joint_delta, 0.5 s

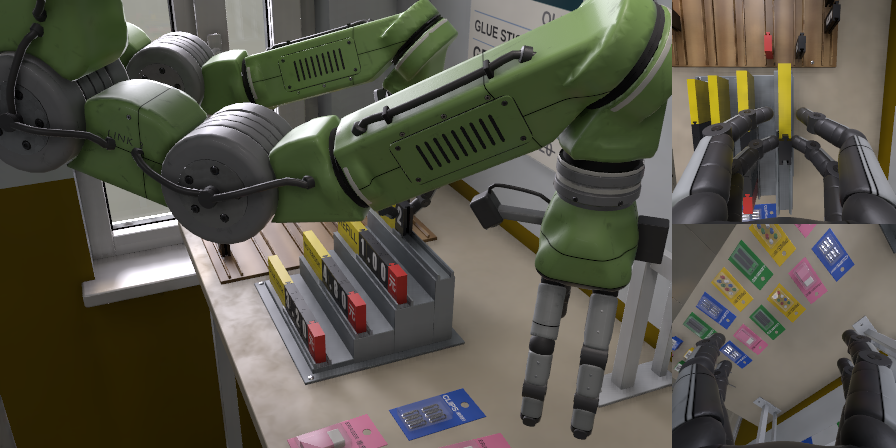R joints 49 -22 82 58 105 164 23, 337 -491 1051, 0 0 -100, 83 56 0, 126, tips 18 -74 147, 18 74 147, -18 74 147, -18 -74 147. L joints -41 11 48 47 107 144 -36, 485 -64 987, 10 26 -96, 97 -25 3, 24, tips 19 20 147, 18 -20 147, -18 -13 145, -18 16 146. Torso joints 813. Base. Camera -81 -791 1429, 48 75 -46, 84 -55 -2

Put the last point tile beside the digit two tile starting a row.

R499499501500499500500500m500500500 L554414670466417588361505t500502500i500497500m500493501r500506500 B500500500
